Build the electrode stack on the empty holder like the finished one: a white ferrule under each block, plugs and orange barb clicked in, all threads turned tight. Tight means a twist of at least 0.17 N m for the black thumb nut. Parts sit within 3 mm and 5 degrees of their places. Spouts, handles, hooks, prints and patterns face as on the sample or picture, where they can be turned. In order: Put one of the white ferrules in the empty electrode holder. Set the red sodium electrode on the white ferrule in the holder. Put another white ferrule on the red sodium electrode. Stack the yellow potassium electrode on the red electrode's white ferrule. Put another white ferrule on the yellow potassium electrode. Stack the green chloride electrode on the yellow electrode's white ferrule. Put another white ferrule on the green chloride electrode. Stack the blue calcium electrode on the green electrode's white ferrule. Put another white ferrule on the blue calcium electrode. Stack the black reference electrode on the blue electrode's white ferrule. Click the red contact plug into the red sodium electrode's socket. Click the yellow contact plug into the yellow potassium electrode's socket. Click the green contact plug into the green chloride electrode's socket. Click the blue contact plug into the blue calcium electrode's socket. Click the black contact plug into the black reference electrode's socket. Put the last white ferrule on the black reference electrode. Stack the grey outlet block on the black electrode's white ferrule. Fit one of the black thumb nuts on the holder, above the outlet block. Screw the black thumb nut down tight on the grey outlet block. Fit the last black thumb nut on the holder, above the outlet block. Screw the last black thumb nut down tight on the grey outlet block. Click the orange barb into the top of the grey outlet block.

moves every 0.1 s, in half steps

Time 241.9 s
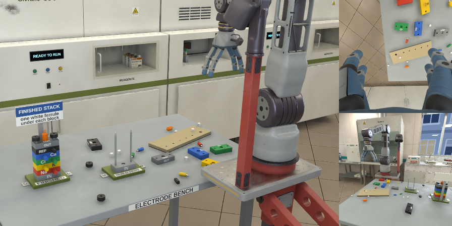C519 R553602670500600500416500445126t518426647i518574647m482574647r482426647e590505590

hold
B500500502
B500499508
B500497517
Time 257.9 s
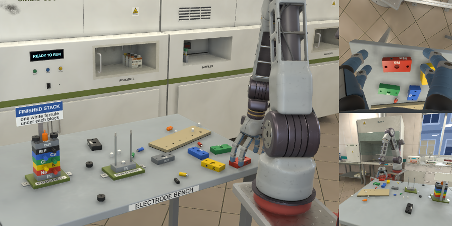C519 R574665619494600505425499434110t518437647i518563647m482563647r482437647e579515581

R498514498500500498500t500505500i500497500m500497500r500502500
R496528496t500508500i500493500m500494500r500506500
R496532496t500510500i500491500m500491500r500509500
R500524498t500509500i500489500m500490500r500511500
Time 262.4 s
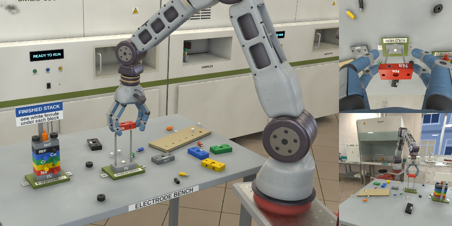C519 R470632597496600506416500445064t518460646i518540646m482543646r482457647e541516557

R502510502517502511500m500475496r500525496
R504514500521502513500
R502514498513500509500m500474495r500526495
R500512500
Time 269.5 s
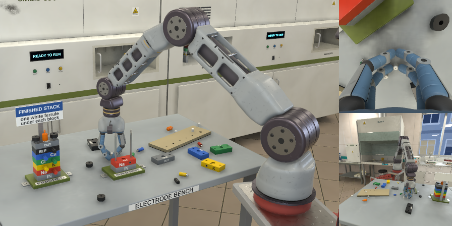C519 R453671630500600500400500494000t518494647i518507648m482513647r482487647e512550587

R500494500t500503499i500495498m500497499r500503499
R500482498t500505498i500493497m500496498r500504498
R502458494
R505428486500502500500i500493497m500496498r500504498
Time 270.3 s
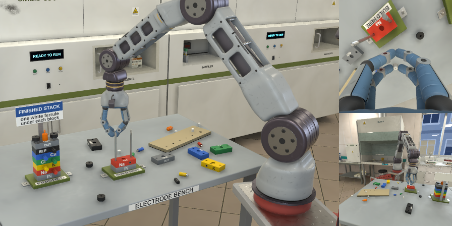C519 R458642618500600501400500502000t518494647i518507647m482512646r482488646e523532575

R535410410500514500500t500503498
R536436408498512500500
R528488426498508498500i500495497
R517552457
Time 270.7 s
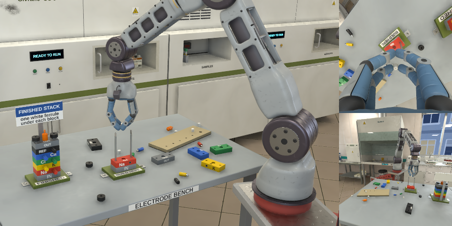C519 R465633601500600501400500509000t518494647i518506647m482512646r482488646e534520562

R507596482
R502604496i500495498
R500584500t500503498
R500558502
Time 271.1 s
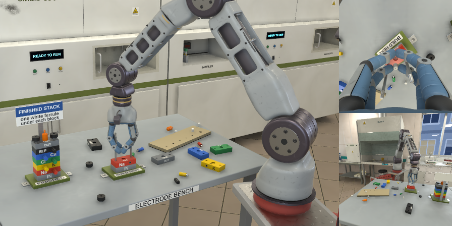C519 R466653600501600500400501509000t518494646i518507647m482512646r482488646e526526566

R500530500
R500512500
R500502500t500502499
hold
Ri500496498
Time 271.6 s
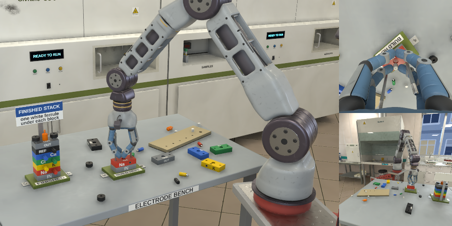C519 R466655600501600500400501509000t518494646i518506646m482512646r482488646e524528567

R500506500i500496498
R500516500
R500524500
R500522500
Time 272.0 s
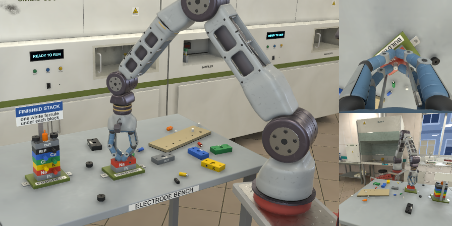C519 R466659600501600500400501509000t518494646i518506646m482512646r482488646e523529568

R500514500
R500506500
hold
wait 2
R500500500500502500500t500499499i500500499m500499499r500502499
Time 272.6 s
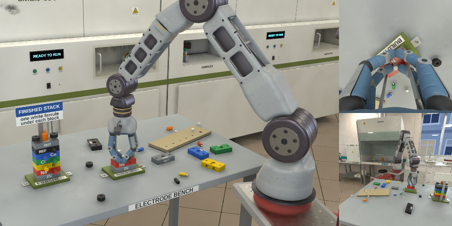C519 R466660600501600500400501509000t518494646i518506646m482512646r482488646e522530568

Rt500486501i500513501m500509500r500491500
Rt500472501i500528501m500520501r500480501
R498498500t500471501i500530501m500523501r500477501
R498488500t500482499i500526500m500519500r500483500
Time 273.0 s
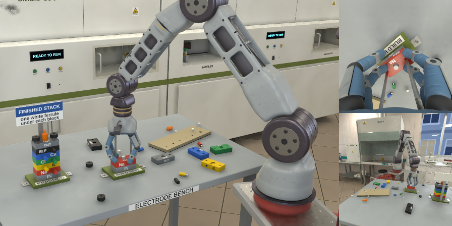C519 R466660600501600500401501510043t518468647i518527647m482528647r482472647e522530568

R500474500i500514499m500510499
R500444502i500504500m500503500
R502420502i500499500
R506398500t500501500i500497500
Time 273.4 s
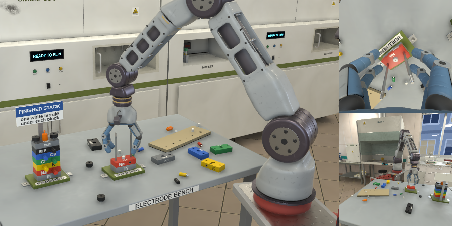C519 R465652600501600500401500510063t518462646i518540647m482538647r482463647e527525566

R518394503500498500500
R551412511500486500500
R589442519500472500500
R615474525500460500500
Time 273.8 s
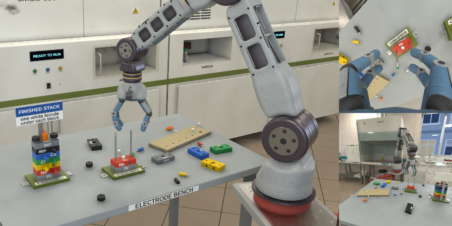C519 R476631602500600501400500500059t518462646i518538647m482537647r482463647e542516561

R627496528500452500500
R633510528500448498500
R633516526500448498500
R631524526500448498500
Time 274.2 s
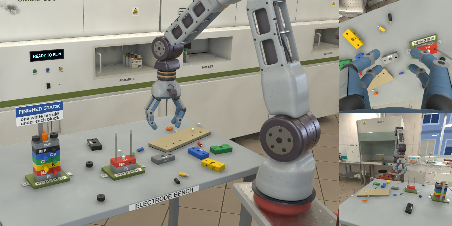C519 R503632608499600500406500465059t518462646i518538647m482537647r482463647e557511559

R629532528500448498500
R625544527500446498500
R619558525500448498500
R603576522502458498500
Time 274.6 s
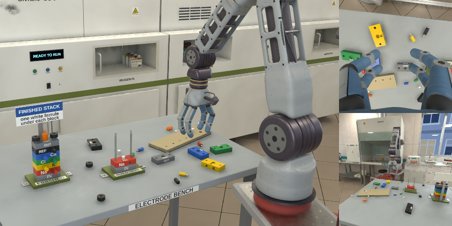C519 R529641614499600500426499433059t518462646i518538647m482537647r482463647e565510561

R587590519502470498500
R559592514500482498500
R536584508
R514564503
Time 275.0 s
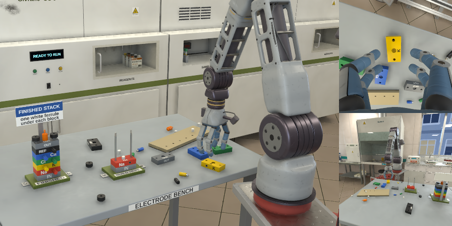C519 R542659617500600499437499422059t518462646i518538647m482537647r482463647e563515575

R506540500
R502518500
hold
hold
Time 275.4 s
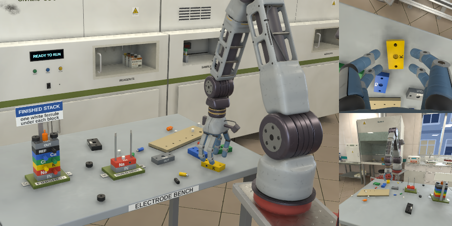C519 R543665617500600500437500422059t518462646i518538647m482537647r482463647e561517580

R498500500
R498502500t500501500i500498500m500498500r500502500
R500514500t500505500i500495500m500495500r500505500
R500526500i500495500m500495500
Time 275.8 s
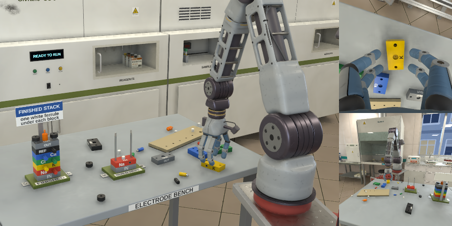C519 R543666617500600500437500422054t518465646i518535647m482534647r482466647e560518581

R500530500t500505500i500495500m500495500r500505500
R500524500t500505500i500495500m500494500r500505500
R500516500i500495500m500494500r500505500
R500510500t500504500i500495500m500494500r500505500
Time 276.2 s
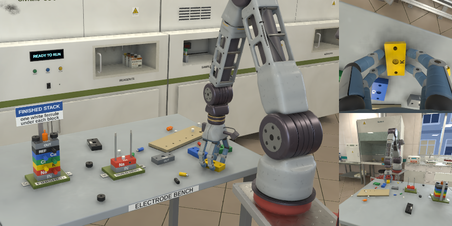C519 R543671617500600500437500422043t518471646i518529647m482528647r482471647e558521586

Rt500504500i500495500m500494500r500505500
Rt500504500i500495500m500494500r500505500
Rt500501500i500498500m500499499r500500499
Rt500506498i500490497m500489496r500511497
R500502500t500513496i500480493m500479492r500521493
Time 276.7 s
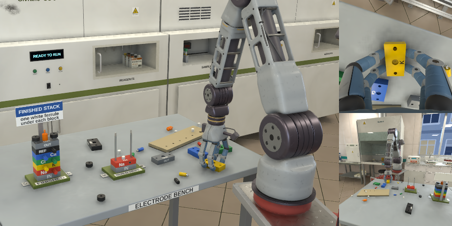C519 R543671617500600500437500422037t518473646i518526647m482525647r482473646e558521586

R500500500t500519494i500473490m500472490r500528490
R498488500t500518494m500473490
R494472500
R482448497502498502500
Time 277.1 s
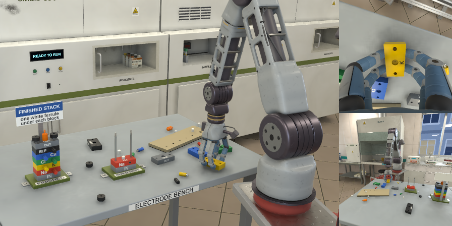C519 R543669617500600500437500422034t518474646i518525646m482524646r482474646e558520584

R464428496502492502500
R434414490500472500500
R405412486498452498500
R385418483500438500500
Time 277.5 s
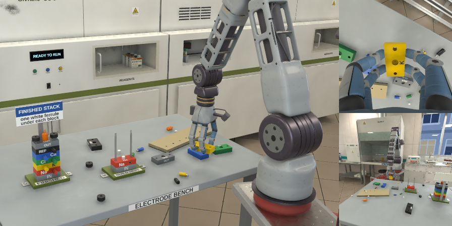C519 R530652615500600501453500412034t518474646i518525646m482524646r482474646e560513569

R377428483500432502500
R371436480498428500500
R367444480498428500500
R365450480500430502500
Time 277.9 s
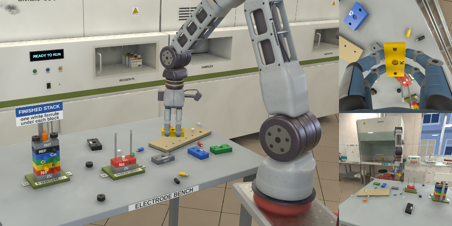C519 R503638610500600500502500400034t518474646i518525646m482524646r482474646e554513563

R365452480500432502500
R365456480500434502500
R369466480498440502500
R399488484498460502500
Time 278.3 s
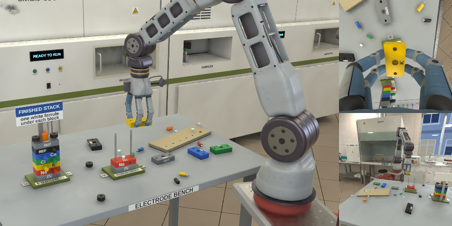C519 R475629606500600500548500412034t518474646i518525646m482524646r482474646e542517562

R432510490500482500500
R468518496
R488518499
R498510500
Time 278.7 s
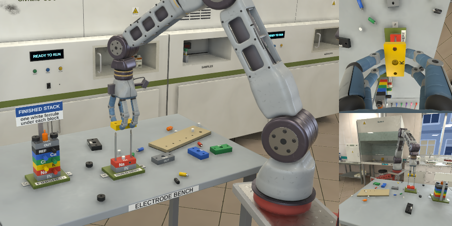C519 R466631605500600500555500416034t518474646i518525646m482524646r482474646e535520564

R500504500500500502500
hold
hold
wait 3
R500500502
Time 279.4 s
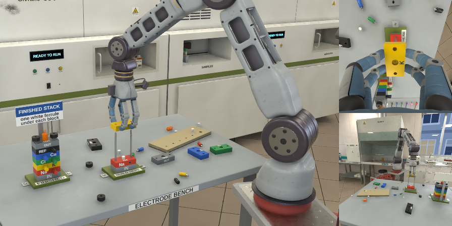C519 R466632605499600500555500416034t518474646i518525646m482524646r482474646e535520564

hold
hold
hold
R502504496
R502510494500498498500
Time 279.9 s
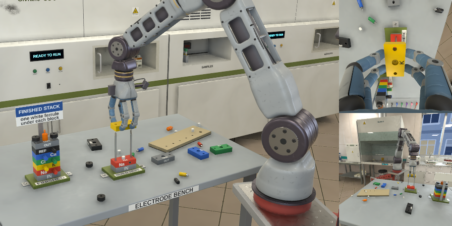C519 R466632605499600500555500416034t518474646i518525646m482524646r482474646e535520564

R500512496
R498512498
R500512500
R500516500
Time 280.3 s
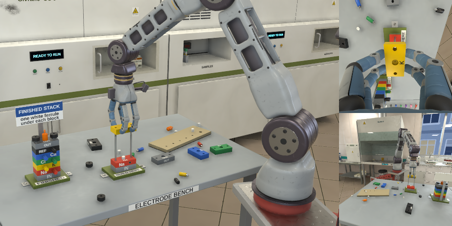C519 R466635604500600500556500417034t518474646i518525646m482524646r482474646e534521564

R500526500
R500540500
R500556500
R500564500
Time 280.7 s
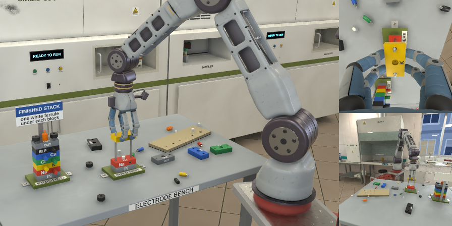C519 R466643604500600500556500417034t518474646i518525646m482524646r482474646e530524566

R500562500
R502556500
R500546500
R500538500i500475491m500475491
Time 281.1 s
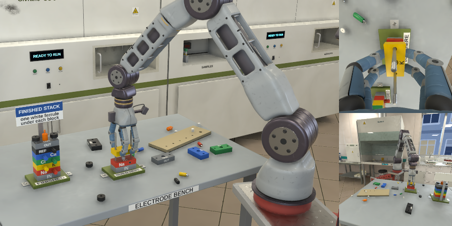C519 R466654604500600500556500417034t518474646i518524646m482524646r482474646e525528569

R500528500
R500518500
R500508500
hold
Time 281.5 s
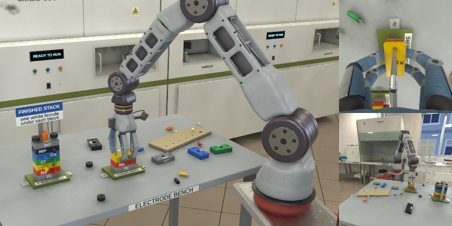C519 R466659604500600500556500417034t518474646i518525646m482524646r482474646e523530570

hold
R500500500502502500500t500514495i500481494m500481494r500521493
Rt500505499i500493499m500493499r500507499
Rt500499500i500500501m500500501r500499500
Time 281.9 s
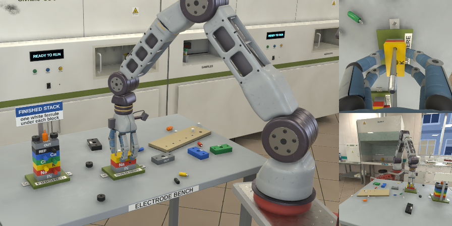C519 R466659604500600501555501416035t518474646i518525646m482525646r482474646e523530570

Ri500501500m500500499
Rm500500499
Rt500499500i500501499m500501499r500500499
Rt500497500i500502500m500503500r500498500
R500498500t500496500i500504500m500504500r500496500
R500488500i500503500m500503500
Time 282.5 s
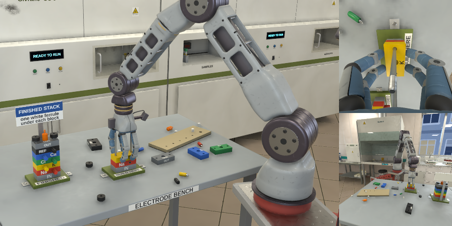C519 R466659604500600501555501416043t518470646i518528647m482528646r482470646e523530570

R500470500t500499500i500503500m500503500r500498500
R500442504i500502500
R499416510498502500500m500502500
R499394524498516500500t500499500
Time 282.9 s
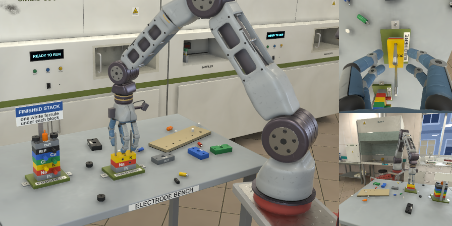C519 R466648605500600500555500416047t518469646i518531647m482531646r482468646e528526568

R497388542500532500500
R498416570500544500500
R497460592500550500500
R494516608498556500500
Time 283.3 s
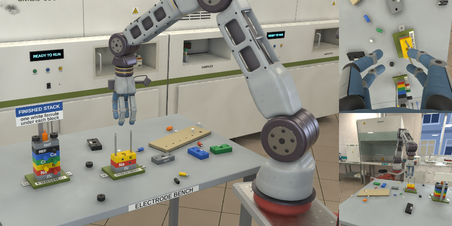C519 R465631618500600500528500404048t518468646i518531646m482532646r482468646e533524570

R493556610500560500500
R494596594500562500500
R498614568500556500500
R497616542500536500500
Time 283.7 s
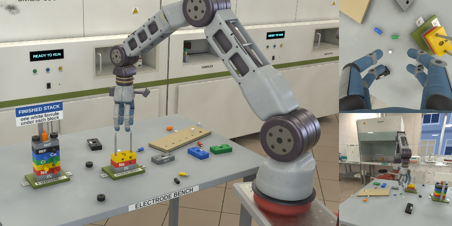C519 R464648638500600499486499401048t518468646i518531646m482532646r482468646e524537585

R499598522502514500500
R500570506502504500500
R502544502
R500520500
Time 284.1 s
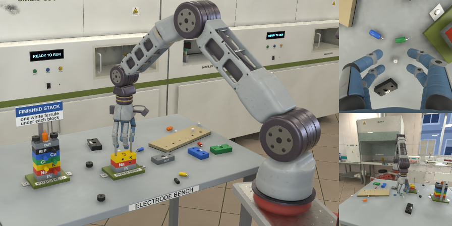C519 R464663640500600500479500402048t518468646i518531646m482532646r482468646e520545591

hold
hold
hold
R500506500500498500500t500503500i500497500m500497500r500503500
R500514500t500504500i500495500m500496500r500504500
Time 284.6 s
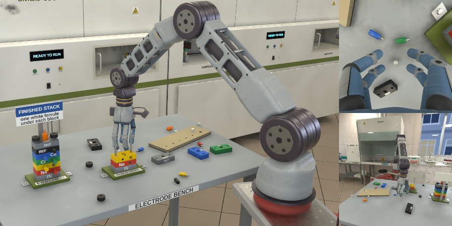C519 R464665641500600500479500402047t518468646i518531647m482531646r482469646e519546591

R500518500t500504500m500496500r500504500
R500516500t500504500i500495500m500496500r500504500
R500514500t500504500i500495500m500496500r500504500
R500512500t500504500i500495500m500496500r500504500
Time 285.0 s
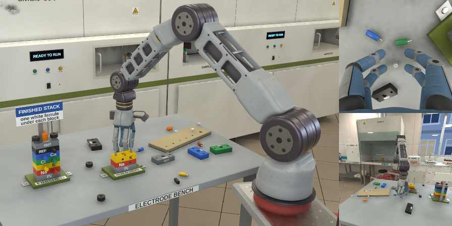C519 R464668640500600500480500402035t518474646i518525646m482526646r482474646e518547592

R500510500t500504500i500495500m500496500r500504500
R500510500t500504500i500495500m500496500r500504500
R500508500t500504500i500495500m500496500r500504500
R500506500t500504500i500495500m500496500r500504500
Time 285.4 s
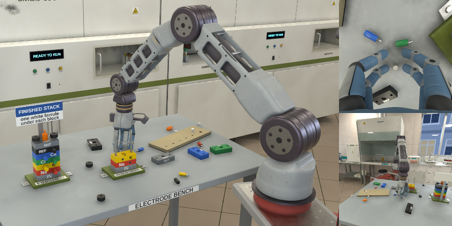C519 R464670641500600500480500402024t518479646i518519646m482522646r482479646e518548592

R500504500t500504500i500495500m500496500r500504500
Rt500504500i500495500m500496500r500504500
Rt500504500i500495500m500496500r500504500
Rt500504500i500495500m500496500r500504500
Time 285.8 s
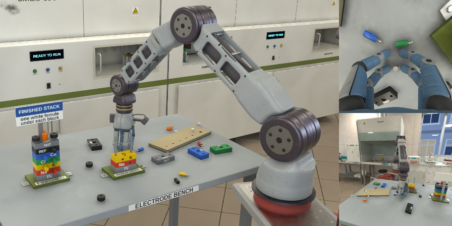C519 R464671640500600500480500402014t518484646i518513647m482517646r482483646e517549592

Rt500504500i500495500m500496500r500504500
Rt500504500i500495500m500496500r500504500
Rt500504500i500495500m500496500r500504500
Rt500504500i500495500m500496500r500504500
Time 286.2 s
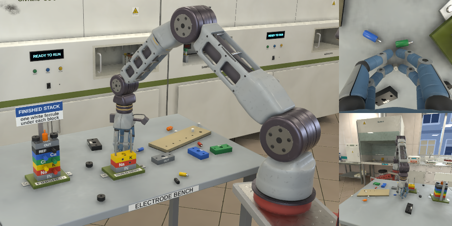C519 R464671641500600500480500402003t518489646i518508647m482513646r482487646e517549592

Rt500504500m500501500r500499500
Rt500504500m500501500r500499500
R500488500t500505500
R500472496t500502499i500495498m500495499r500505499
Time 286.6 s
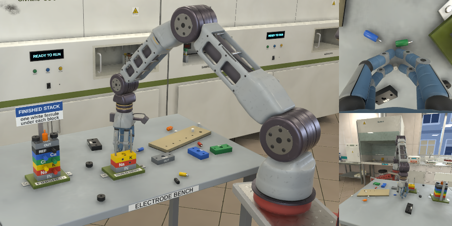C519 R464669640500600500480500402000t518493647i518506647m482514647r482487647e518548592

R503444486t500503498i500493497m500493498r500507498
R504422472500502500500t500503498i500492497m500493498r500507498
R507396450502506500500
R512388431500508500500
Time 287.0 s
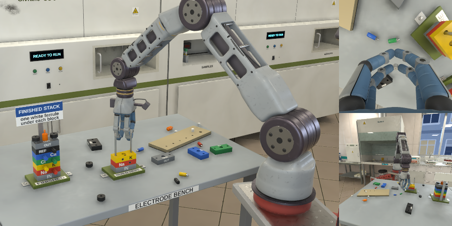C519 R465651633500600501477501403000t518492647i518505647m482512647r482488647e523538585

R515384419500508500500
R515392413498508500500
R516412407498506500500
R515444409498506498500
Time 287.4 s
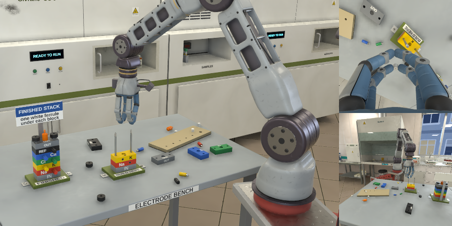C519 R469631614499600501472500404000t518492647i518505647m482512647r482488647e534522569

R513504423i500494497
R510558440500504500500t500503498
R506588464
R503588482
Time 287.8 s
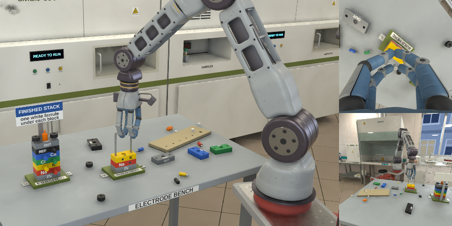C519 R471643603500600501470501405000t518492646i518504647m482512647r482488647e534521564

R502570494t500503499i500495498
R500544498
R500520500
hold
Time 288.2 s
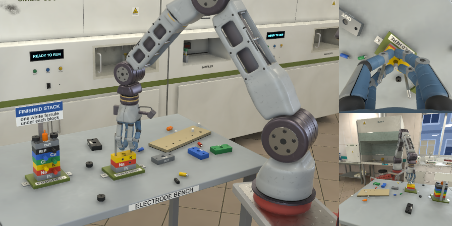C519 R471651603500600501470500405000t518492646i518504647m482512647r482488647e530524567

hold
hold
R500510500i500496498
R500522500
R500524500t500502499
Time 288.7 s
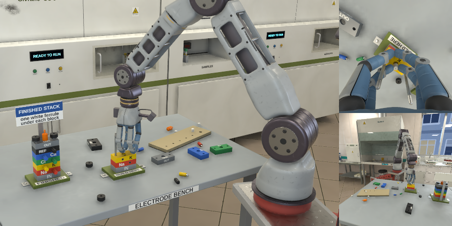C519 R471654603500600501470500405000t518492646i518504647m482512647r482488647e529525568

R500518500
hold
hold
Rt500505498i500493497m500491497r500509497
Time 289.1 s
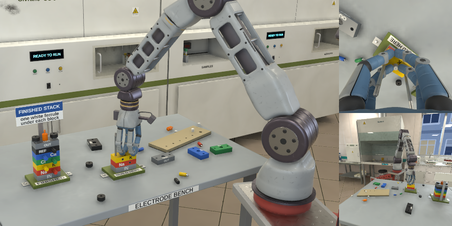C519 R471655603500600501470500405000t518491646i518504647m482512647r482488647e527526568

Rt500509496i500487493m500485494r500515494
Rt500511495i500484492m500483493r500517493
Rt500501498i500496496m500493496r500507496
Rt500483501i500517501m500511500r500488500
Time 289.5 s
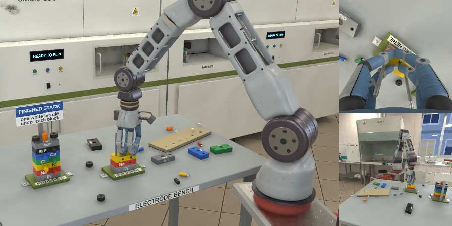C519 R471655603500600501470500405000t518491646i518504645m482512646r482488646e527526568

Rt500472501i500532501m500524500r500476500
R500498500t500475501i500531502m500526501r500474501
R502488502i500520500m500517500r500483500
R502474502r500493500
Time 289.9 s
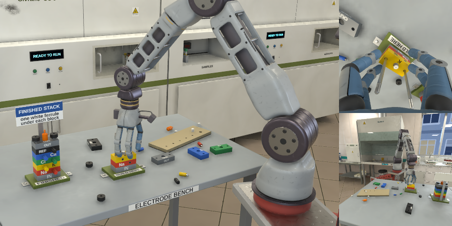C519 R471654603500600501470500405055t518464647i518535647m482536647r482464647e528526568

R508448504
R515426509500502500500
R539416522500508500500
R560420536498520498500
